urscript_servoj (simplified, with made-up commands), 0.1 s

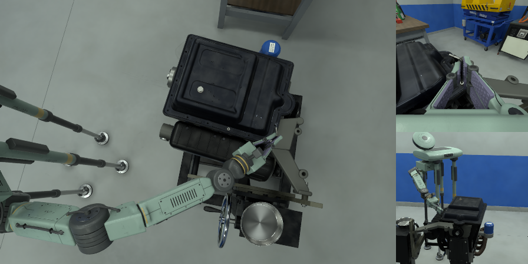R joints -48 119 -146 57 -117 -12 81, 513 831 1011, -2 95 -32, 100 2 0, 4. Torso joints 617. Camera 476 552 1885, -14 9 -99, 56 83 0
servoj([-0.8416, 2.0730, -2.5412, 0.9902, -2.0345, -0.2175, 1.4103])
rq_move(247)
set_torso([0.617])

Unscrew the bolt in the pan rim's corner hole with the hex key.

servoj([-0.8448, 2.0311, -2.5657, 0.8894, -2.1909, -0.3804, 1.5302])
rq_move(255)
